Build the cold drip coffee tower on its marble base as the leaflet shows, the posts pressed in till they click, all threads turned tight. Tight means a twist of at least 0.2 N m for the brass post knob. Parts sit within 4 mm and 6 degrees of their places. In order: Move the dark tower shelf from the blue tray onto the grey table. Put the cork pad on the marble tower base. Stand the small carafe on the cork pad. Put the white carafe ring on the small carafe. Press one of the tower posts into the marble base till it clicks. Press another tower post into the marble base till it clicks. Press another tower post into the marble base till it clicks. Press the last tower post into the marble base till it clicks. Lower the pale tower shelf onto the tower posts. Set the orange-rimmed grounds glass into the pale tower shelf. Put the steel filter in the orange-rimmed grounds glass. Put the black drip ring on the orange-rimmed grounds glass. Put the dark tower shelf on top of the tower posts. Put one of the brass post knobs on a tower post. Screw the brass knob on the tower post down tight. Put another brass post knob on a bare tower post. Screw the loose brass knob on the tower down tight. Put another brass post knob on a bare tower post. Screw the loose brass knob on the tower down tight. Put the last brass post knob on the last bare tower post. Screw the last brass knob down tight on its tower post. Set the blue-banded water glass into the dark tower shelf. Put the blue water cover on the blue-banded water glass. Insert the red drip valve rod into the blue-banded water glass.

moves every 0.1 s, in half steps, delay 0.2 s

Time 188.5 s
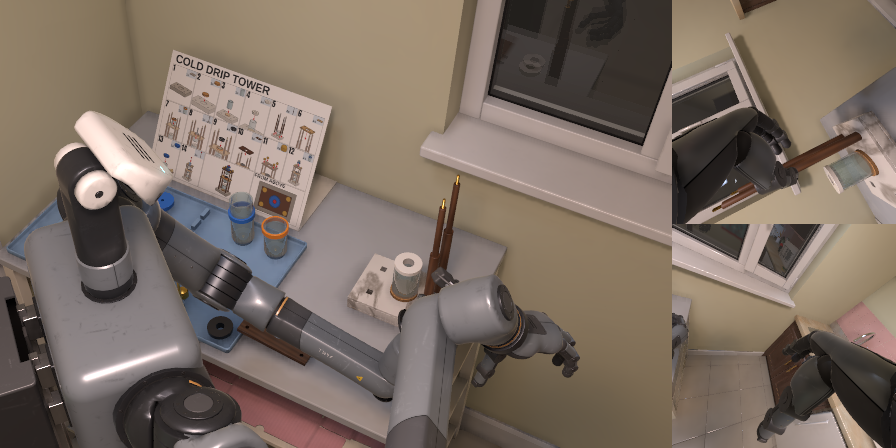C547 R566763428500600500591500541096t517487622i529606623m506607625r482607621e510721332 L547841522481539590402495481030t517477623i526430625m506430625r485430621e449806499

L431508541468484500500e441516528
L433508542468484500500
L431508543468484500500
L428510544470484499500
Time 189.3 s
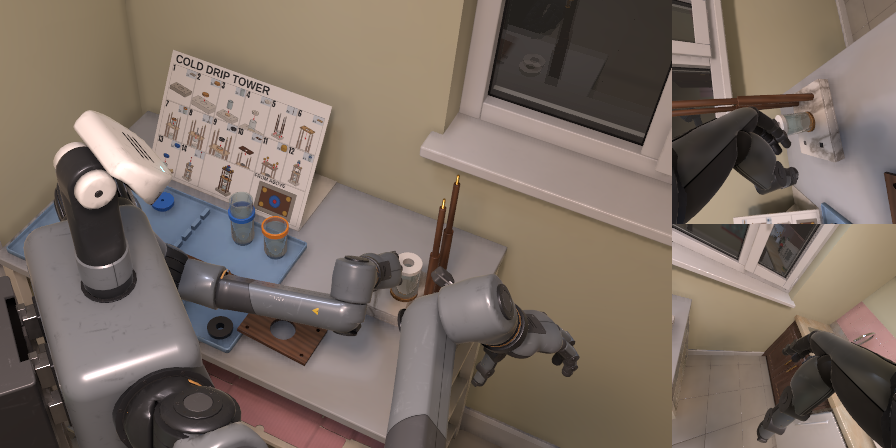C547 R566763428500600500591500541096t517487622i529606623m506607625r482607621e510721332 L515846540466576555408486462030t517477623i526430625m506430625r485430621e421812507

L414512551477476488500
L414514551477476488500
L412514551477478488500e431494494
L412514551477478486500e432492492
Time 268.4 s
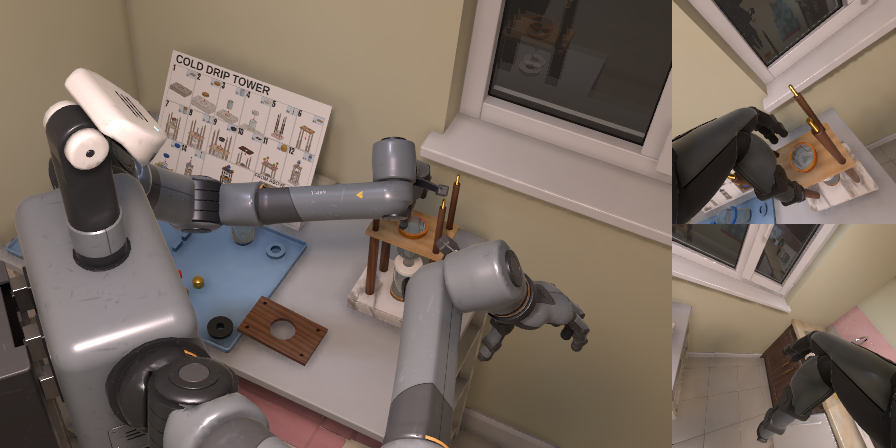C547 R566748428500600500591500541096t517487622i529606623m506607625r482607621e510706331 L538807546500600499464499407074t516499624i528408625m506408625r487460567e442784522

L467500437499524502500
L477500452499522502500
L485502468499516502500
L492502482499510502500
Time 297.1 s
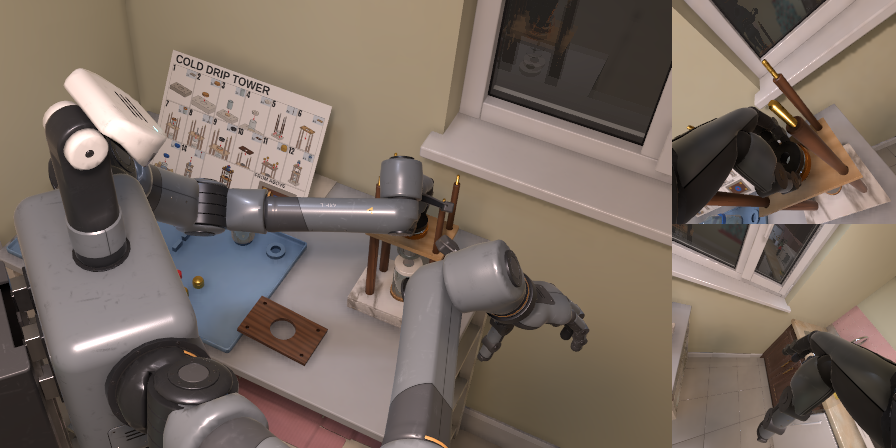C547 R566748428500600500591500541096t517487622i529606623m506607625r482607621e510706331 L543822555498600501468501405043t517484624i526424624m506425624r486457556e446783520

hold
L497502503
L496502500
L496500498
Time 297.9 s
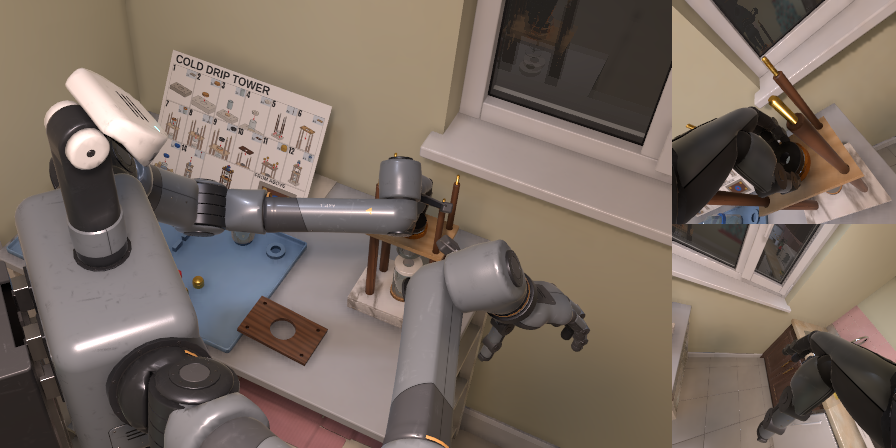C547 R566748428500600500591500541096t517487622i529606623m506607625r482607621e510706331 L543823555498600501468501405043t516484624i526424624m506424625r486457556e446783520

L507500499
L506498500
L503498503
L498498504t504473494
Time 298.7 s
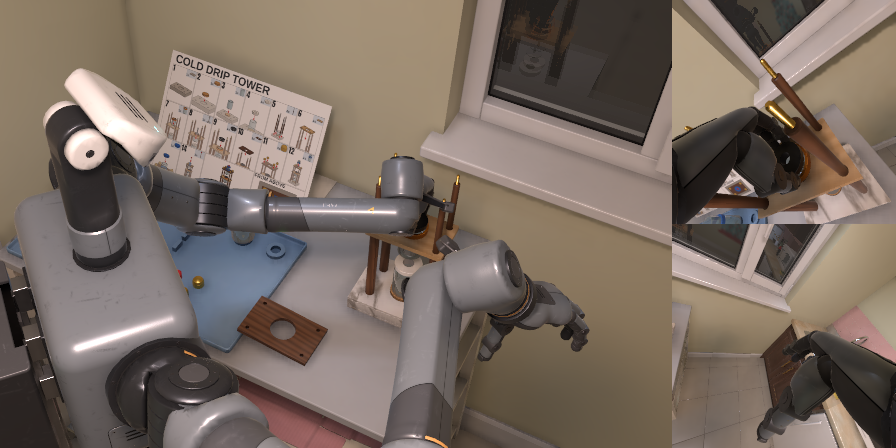C547 R566748428500600500591500541096t517487622i529606623m506607625r482607621e510706331 L544823556498600501468501405043t516484624i526424624m506425625r486457556e447783520

hold
hold
L500502500t502486498i500507499m500507498
L500504500t500499500i500501500m500501500
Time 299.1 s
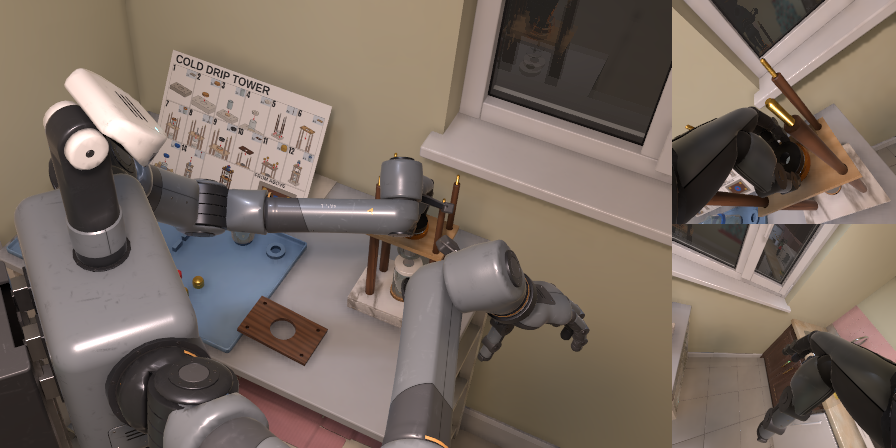C547 R566748428500600500591500541096t517487622i529606623m506607625r482607621e510706331 L544823555498600501468501405043t516484624i526424624m506425625r486457556e447783520

L500504500t500501500i500499500m500499500
Lt500501500i500498500m500498500
L498496499t500501500i500498500m500497500
L500486500t500502500i500497500m500497500
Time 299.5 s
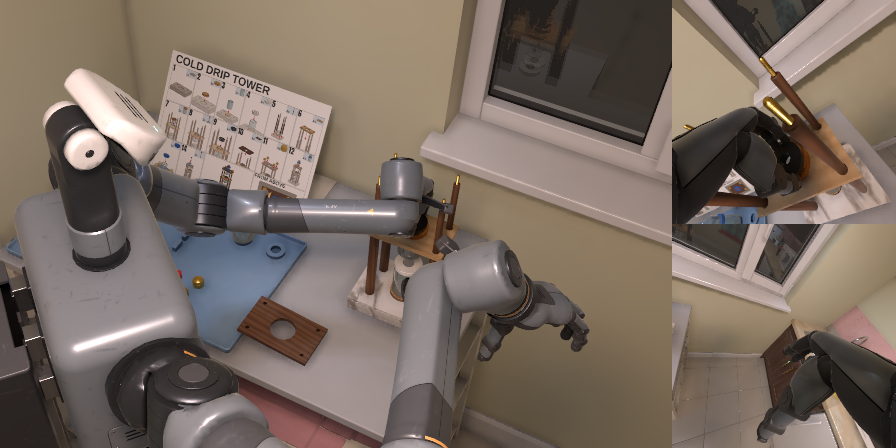C547 R566748428500600500591500541096t517487622i529606623m506607625r482607621e510706331 L543823555498600501468501405048t517487624i526422625m506423624r486457556e447783520

L500468500t500507500i501491500m500491500r500501504
L499454497t500509500i501489500m500489500r500501505
L492444488i501492500r500501505
L486444475m500496500r500501505
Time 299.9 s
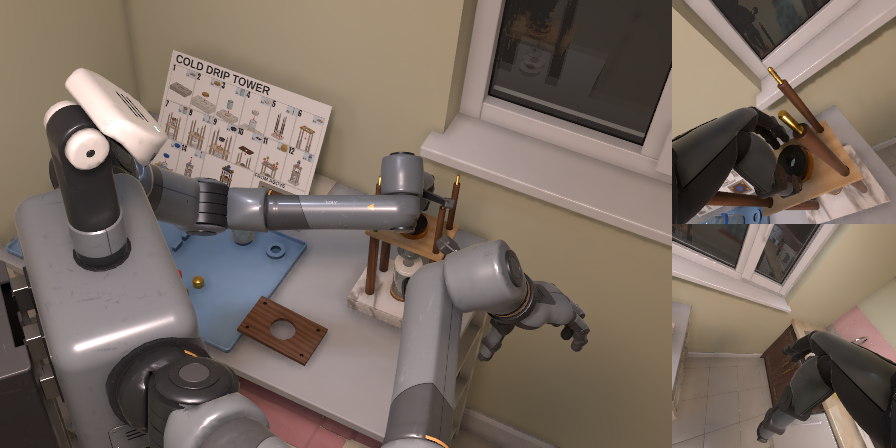C547 R566748428500600500591500541096t517487622i529606623m506607625r482607621e510707331 L543817555498600501468501405061t517492624i527414625m506415625r487458559e447783520

L478456459500504500500t500501500r500501505e486506503
L471470445500508500500r500501504
L464484434499514502500
L462494428499520502500r500500501
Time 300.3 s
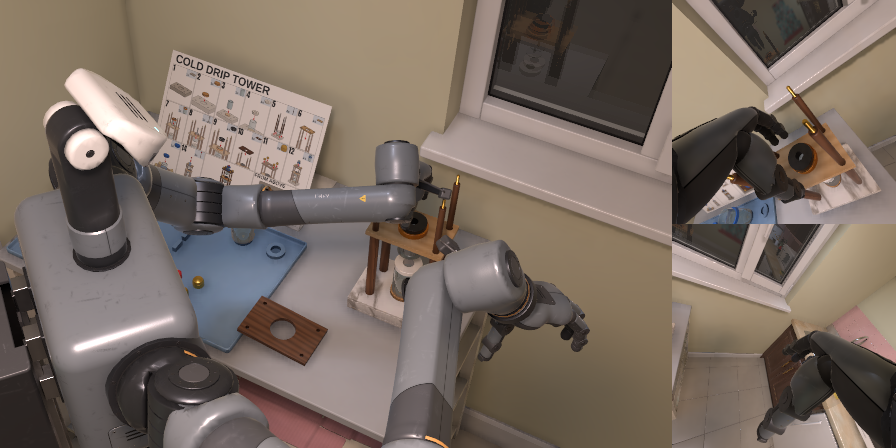C547 R566748428500600500591500541096t517487622i529606623m506607625r482607621e510707331 L539807546499600502465501406068t516496624i527411625m506411625r487459565e444784520

L468500435500524500500
L474502448500524500500
L481502466499516502500
L489502478499510502500
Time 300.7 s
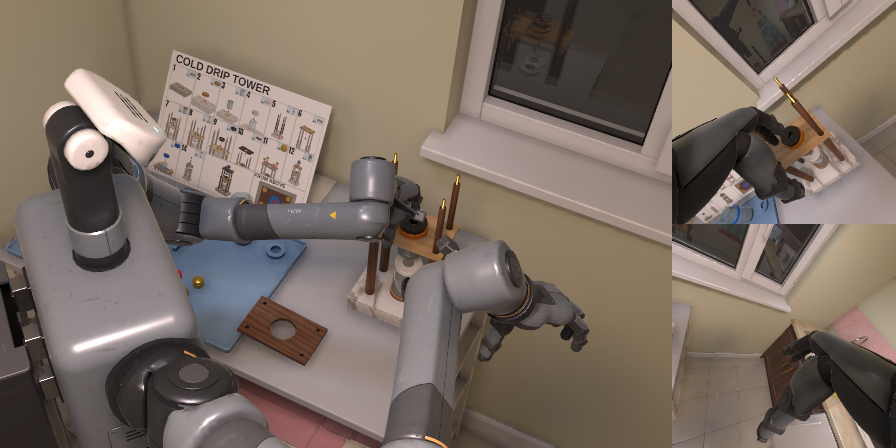C547 R566748428500600500591500541096t517487622i529606623m506607625r482607621e510707332 L532807531499600502449501414068t516496624i527411625m506411625r487459566e435789519

L496500490
hold
L500500500
hold
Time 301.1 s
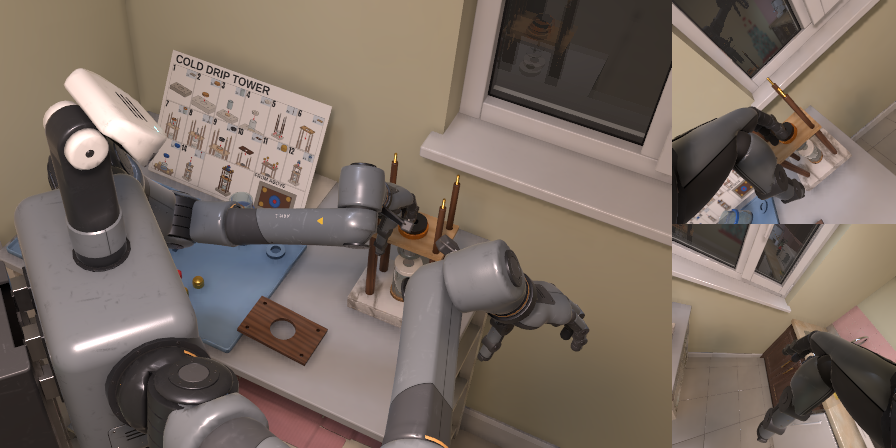C547 R566748428500600500591500541096t517487622i529606623m506607625r482607621e510707332 L531807529498600502446501416068t516496624i527411625m506411625r487459566e434790518

L498502499t500498500i500503500m500503500
L494508500t500493500i499509500m500508500
L487520499t500489500i499512500m500512500
L475536498t500490500i499506500m500510500
L463552496501498503500t500497500i500505500m500505500e455510499
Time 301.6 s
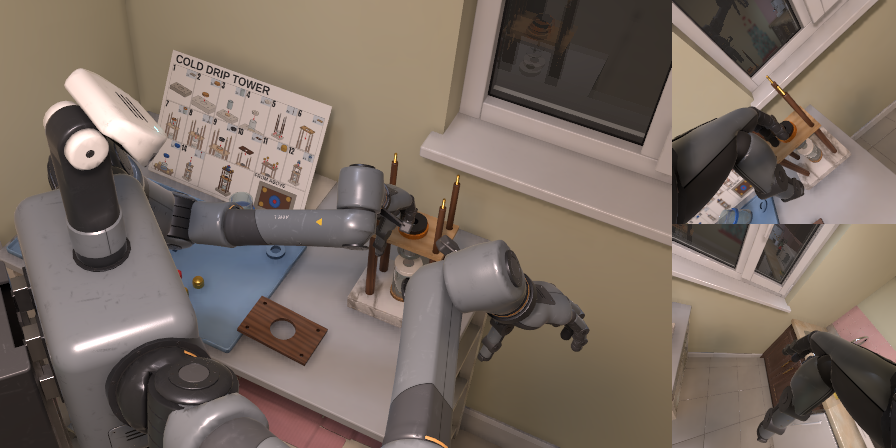C547 R566748428500600500591500541096t517487622i529606623m506607625r482607621e510706331 L529810529498600502446501416051t517488624i527421625m506420625r487459566e432790518

L452568496t500498500m500502500e442512498
L443580496501496503500t500498500m500501500e434514492
L439582495501496503500t500497500
L439582495503496503500t501495499i500503499m500504499
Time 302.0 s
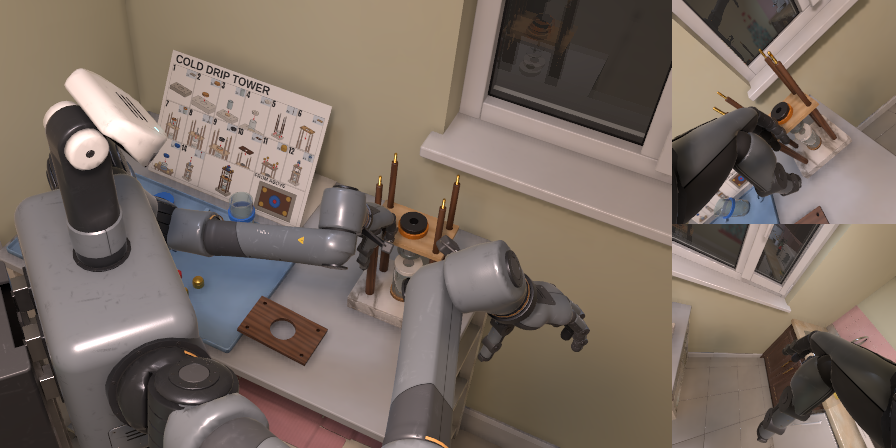C547 R566748428500600500591500541096t517487622i529606623m506607625r482607621e510707331 L518825528496600503448500415044t517485624i526423625m506423625r487459566e420793517

L441580495t500498500i500501500m500501500
L440582493501498503500
L438582494501496503500m500498500e444498488
L438582494501496503500m500499500e450496490
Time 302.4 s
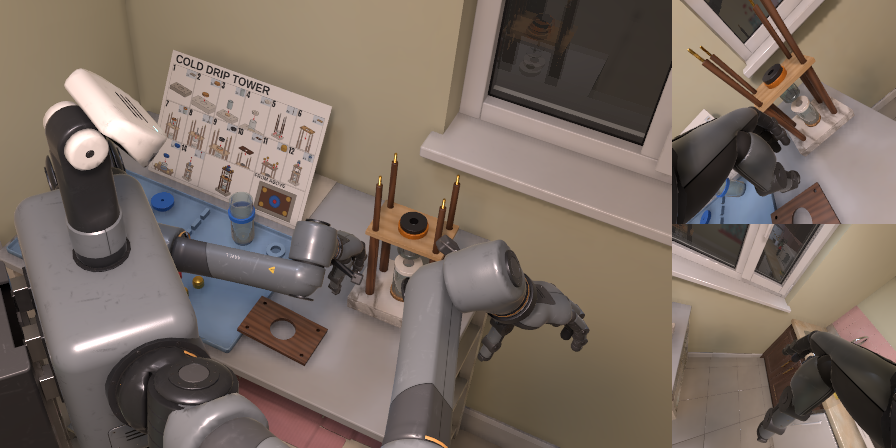C547 R566748428500600500591500541096t517487622i529606623m506607625r482607621e510707331 L506841527495600504449500414040t517482624i526425625m506425624r487459566e406795514

L438580494501496503500e453496487
L438578494501496503500e456496486
L435576495501496503500e458494487
L433572494501498503500
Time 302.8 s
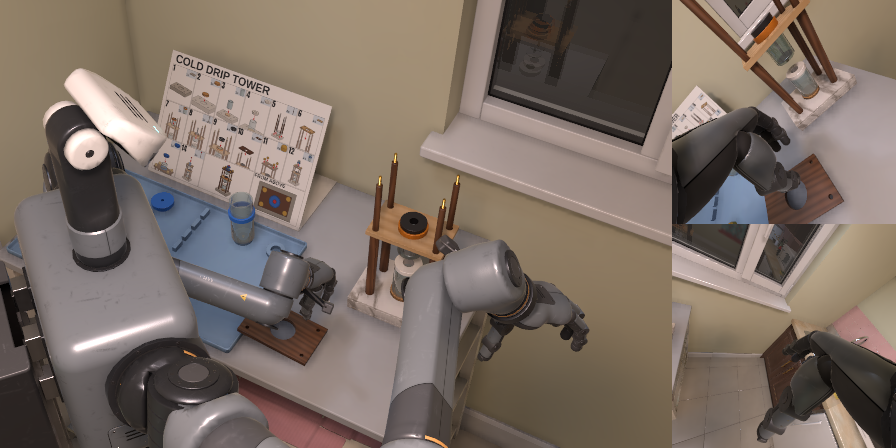C547 R566748428500600500591500541096t517487622i529606623m506607625r482607621e510707331 L492859526492600504452500412041t517482624i526424625m506424624r487459566e395794511

L438562494501498503500
L448550496502498501500
L463536496502498501500
L476522496
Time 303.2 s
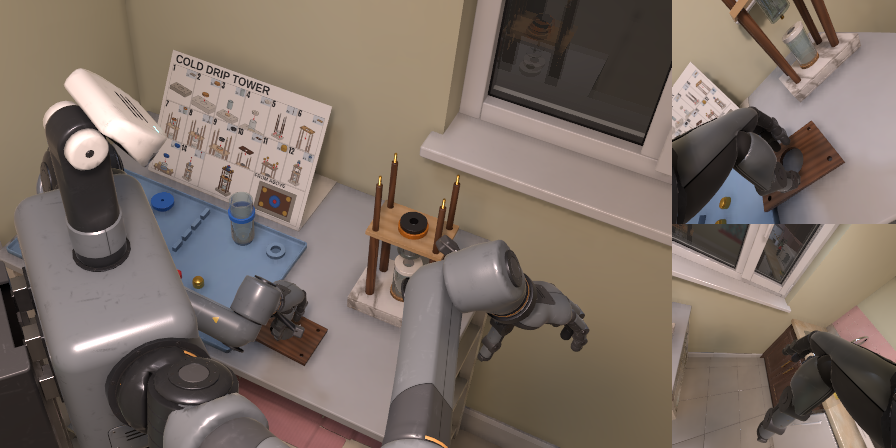C547 R566748428500600500591500541096t517487622i529606623m506607625r482607621e510707331 L477873524491599506453500412041t517482624i526424625m506424624r487459566e388792508

L488510497
hold
hold
L500510500
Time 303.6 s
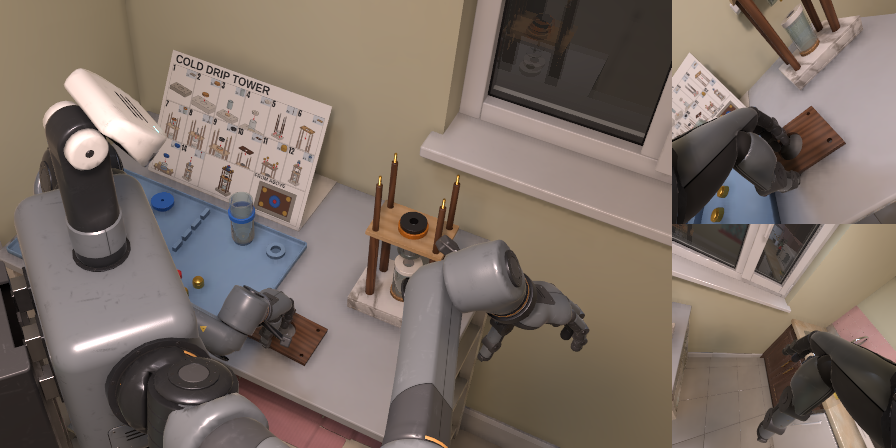C547 R566748428500600500591500541096t517487622i529606623m506607625r482607621e510707331 L475875524490599506454501411041t517482624i526424625m506424624r487459566e386792507

L499522497499498502500
L499528497
L501528498
L500522500
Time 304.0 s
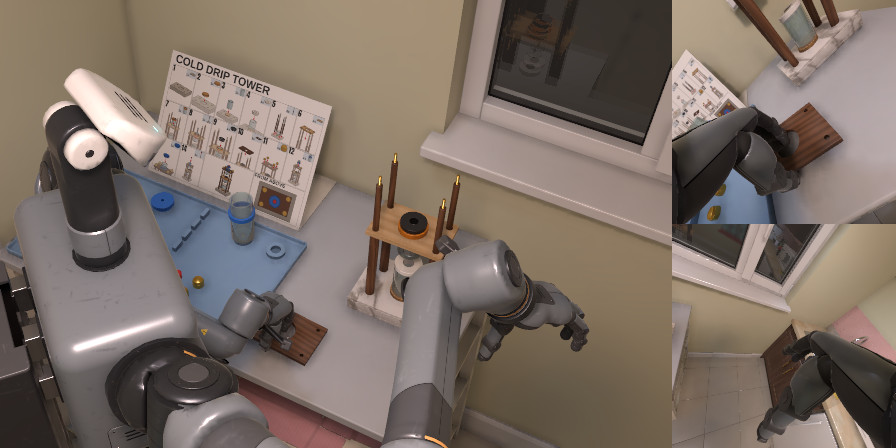C547 R566748428500600500591500541096t517487622i529606623m506607625r482607621e510707331 L475879524489599505454500411041t517482624i526424625m506424624r487459566e387793506

L500514500
L500506500
hold
hold
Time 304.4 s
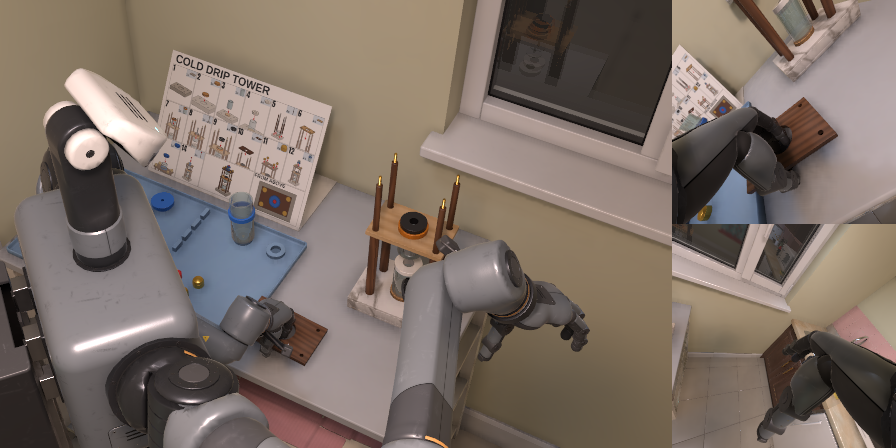C547 R566748428500600500591500541096t517487622i529606623m506607625r482607621e510707331 L475883524489599505454500411041t517482624i526424625m506424624r487459566e389794506

Lt500493500i499506500m500505500
Lt500488500i499511500m500511500
Lt500487500i499512500m500512500
Lt500488500i499512500m500512500
Lt501497498i500500499m500500499
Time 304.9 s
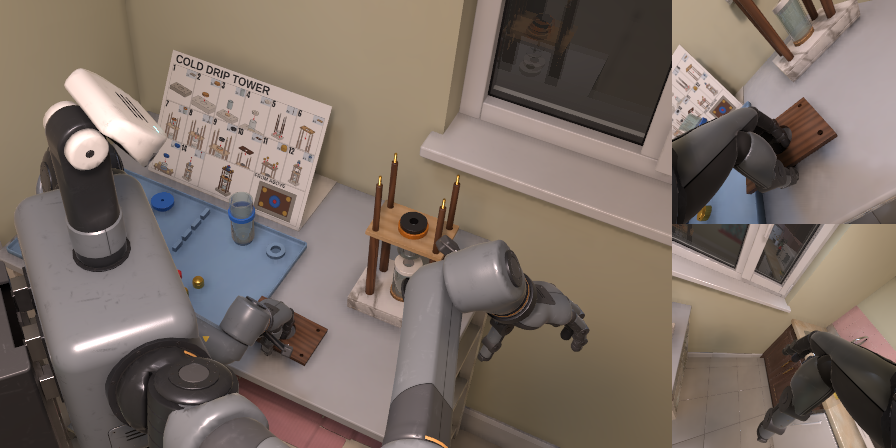C547 R566748428500600500591500541096t517487622i529606623m506607625r482607621e510707331 L475883524490599505454500411022t516473624i525435625m506433625r487459566e389794506

Lt502489496i500503498m500503497r500500498
Lt503479492i500507496m500506495r500500497
Lt502478492i499510497m500509496
L500492500t502479493i499512497m500511496r500500497e499496508
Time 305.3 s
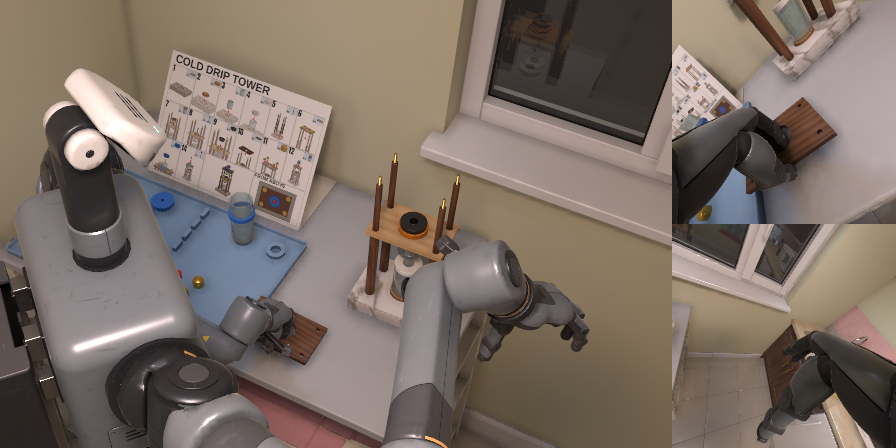C547 R566748428500600500591500541096t517487622i529606623m506607625r482607621e510707331 L475883524489599505454500411021t517471623i525434624m506433624r487459565e389794506

L500480500t501485496i499509498m500509498r500500497
L500466500
L498454499r500500497
L498460499t502483495m500509496
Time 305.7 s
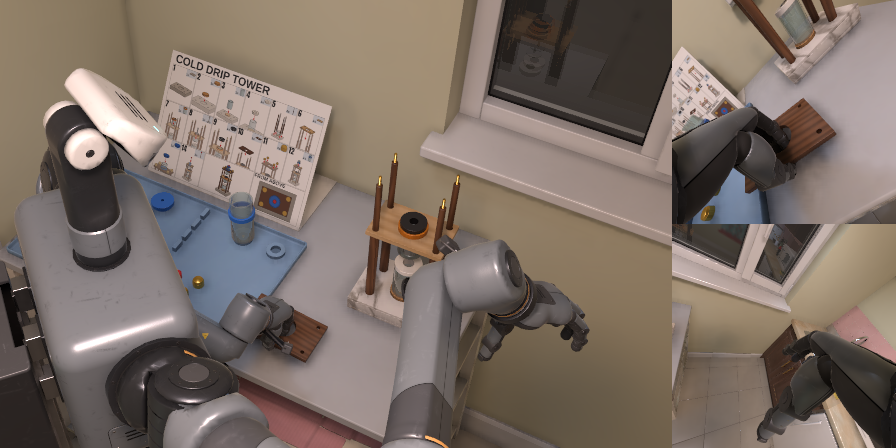C547 R566748428500600500591500541096t517487622i529606623m506607625r482607621e510706331 L475878524489599505454500411020t517471623i525435624m506433624r487459561e387793507

L500480500t502480494i499510497m500510496r500499497
L500496500t503478492i499511496m500511495
Lt503477492i499512496r500499498
Lr500499499
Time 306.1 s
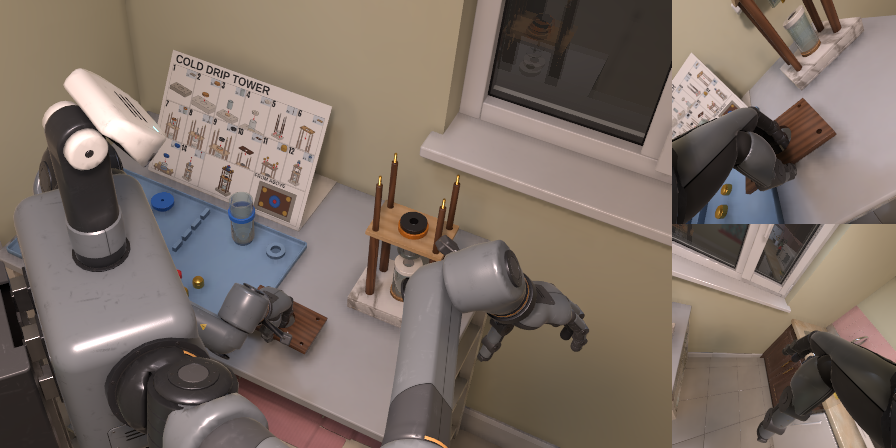C547 R566748428500600500591500541096t517487622i529606623m506607625r482607621e510706331 L475874524489599505454500411019t517471623i525435624m506434624r487458558e385792507

Lr500499499e505492524
L501498498e516480556
L503498499e524472573
L502500501498502499500e531468571
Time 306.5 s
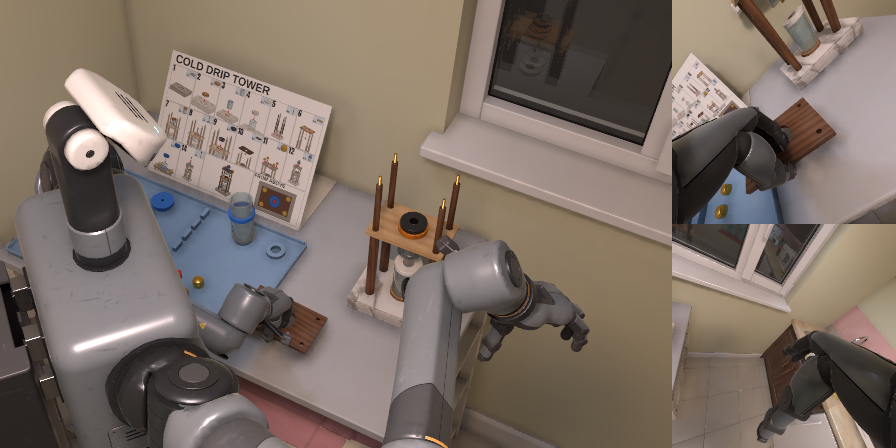C547 R566748428500600500591500541096t517487622i529606623m506607625r482607621e510707331 L475874523490599505454500411019t517471623i525435624m506434624r486457557e387790513

L500500500e535466568
L501500498e542466562
Le546464558
Le548464552
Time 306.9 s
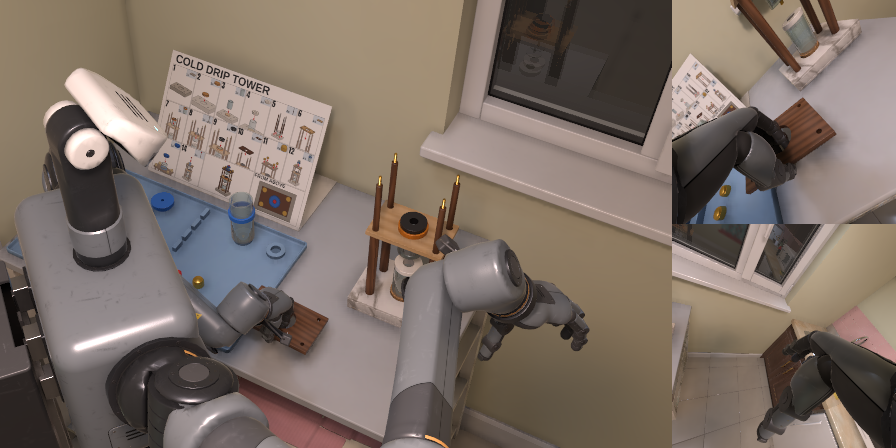C547 R566748428500600500591500541096t517487622i529606623m506607625r482607621e510707331 L475874523490599505454500411019t517471623i525435624m506434624r486457557e395783528

L498500499e550464546
Le538472533
hold
L500498500
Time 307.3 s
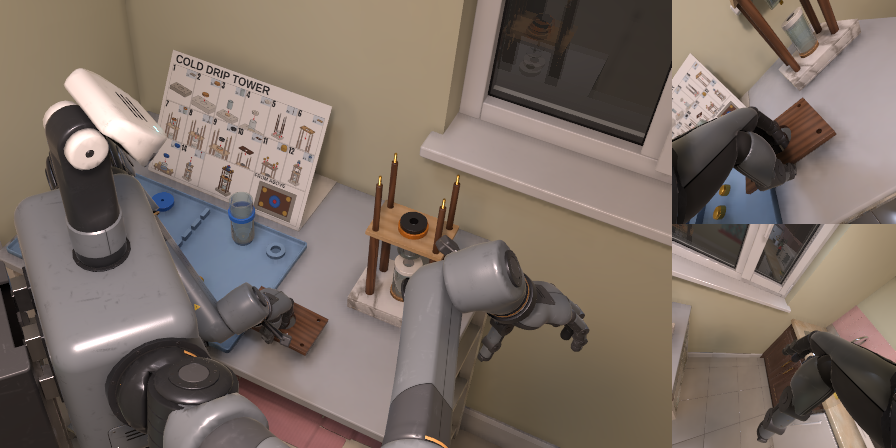C547 R566748428500600500591500541096t517487622i529606623m506607625r482607621e510706331 L475874524490599505454500411019t517471623i525435624m506434624r486457557e404775537

hold
hold
L500488500
L500474500
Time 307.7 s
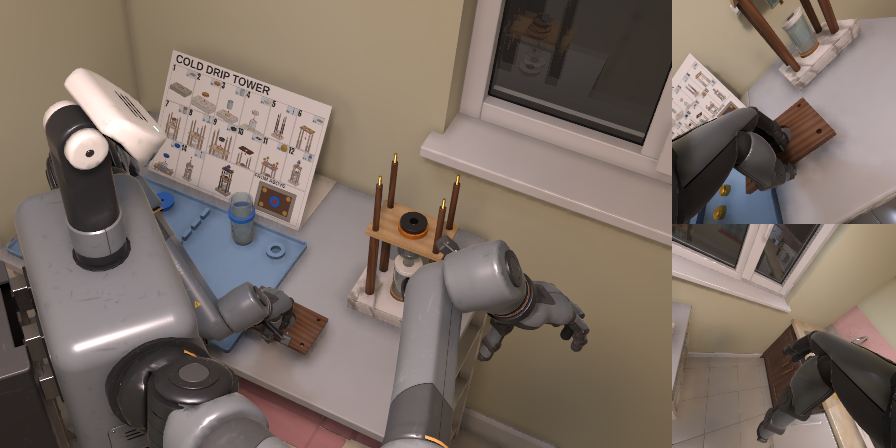C547 R566748428500600500591500541096t517487622i529606623m506607625r482607621e510706331 L475873524490599505454500411019t517471623i525435624m506434624r486457557e405775538

L501454503
L503434503500498500500e493468523
L510414506e496460526
L520404510e498458527
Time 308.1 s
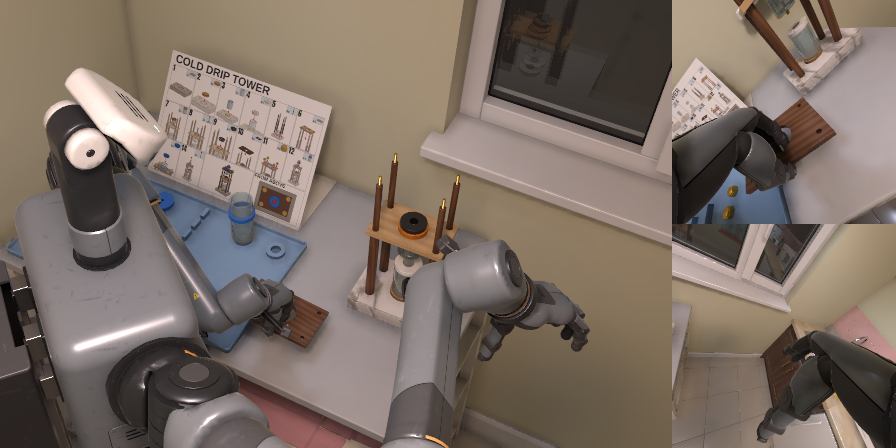C547 R566748428500600500591500541096t517487622i529606623m506607625r482607621e510706332 L475864524490599505455500411019t517471623i525435624m506434624r486457557e403770541

L530402512e503458525
L536402513501500498500e508460523
L540402514e512460522
L540402514498500499500
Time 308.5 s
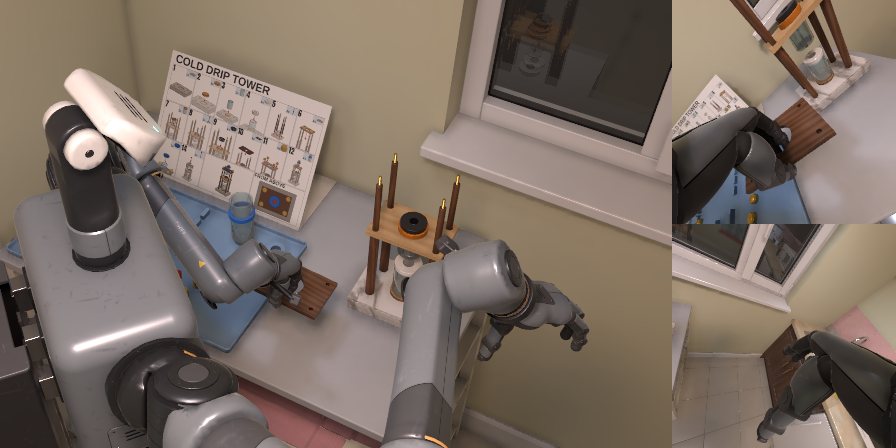C547 R566748428500600500591500541096t517487622i529606623m506607625r482607621e510706331 L481843527491599505455500411019t517471623i525435624m506434624r486457557e403761546

L540400514
L540402514501500498500
L540402514501500498500
L540400514499500497500e520462515
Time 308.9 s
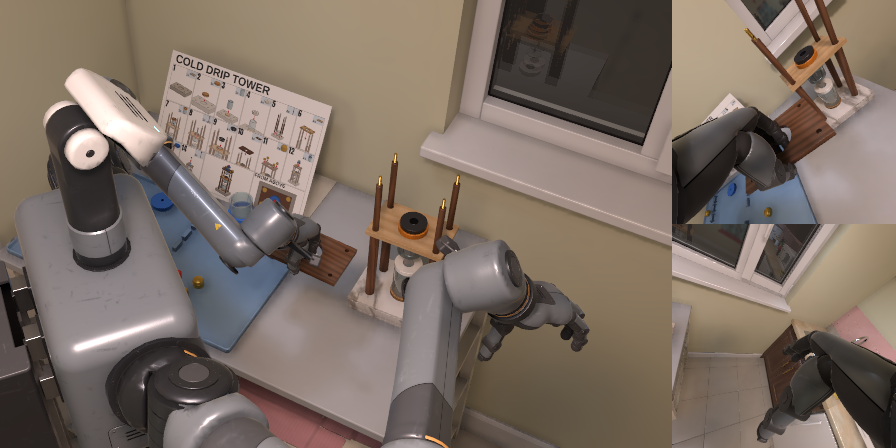C547 R566748428500600500591500541096t517487622i529606623m506607625r482607621e510706331 L490821530492600504455500411019t517471623i525435624m506434624r486457557e406753550

L539402516e524460514
L541402515e528468511
L541402515501500498500e529470509
L540404514
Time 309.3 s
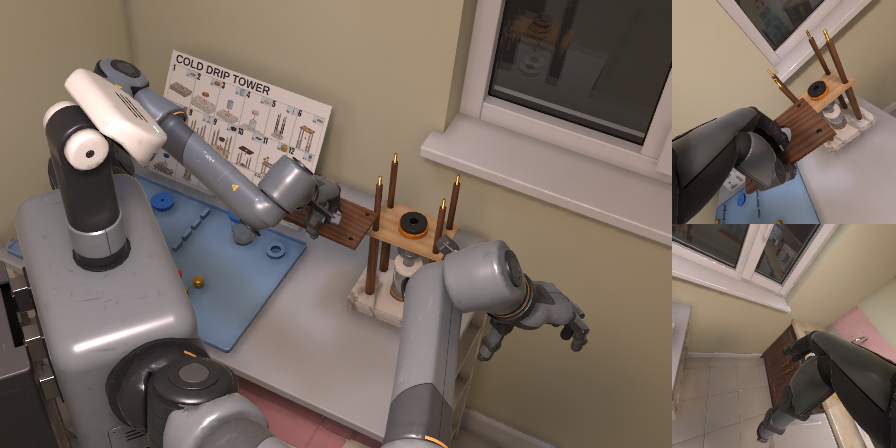C547 R566748428500600500591500541096t517487622i529606623m506607625r482607621e510707331 L500797533494600503455500410019t517471623i525435624m506434624r486457557e411746553

L540402514499500497500
L541404515
L545422516
L549446518501498498500
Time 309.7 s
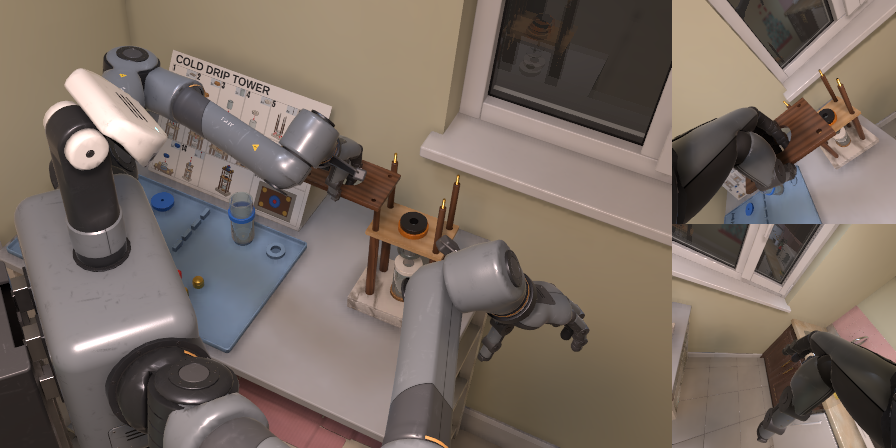C547 R566748428500600500591500541096t517487622i529606623m506607625r482607621e510707331 L510776537495600502455500410019t517471623i525435624m506434624r486457557e418740554

L559484520499498497500
L566516523499500497500
L574544526
L573560528500500496500
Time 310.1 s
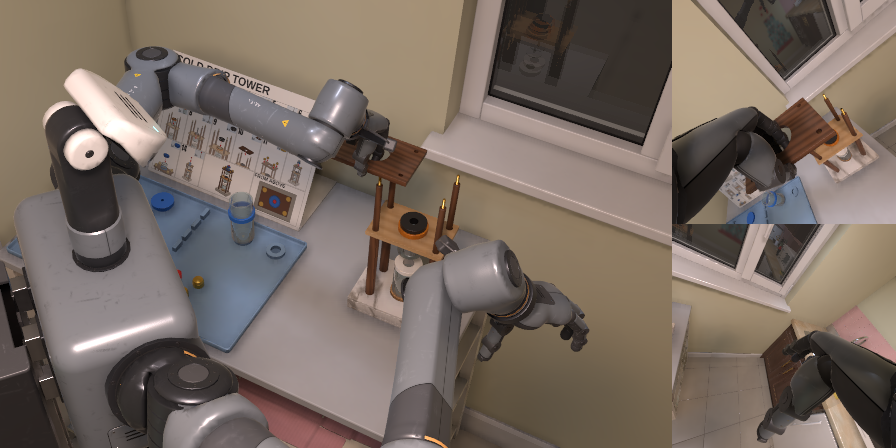C547 R566748428500600500591500541096t517487622i529606623m506607625r482607621e510707331 L521773541496600501456499410019t517471623i525435624m506434624r486457557e429742553

L566560525e538520485
L556552521
L540536514
L523522507
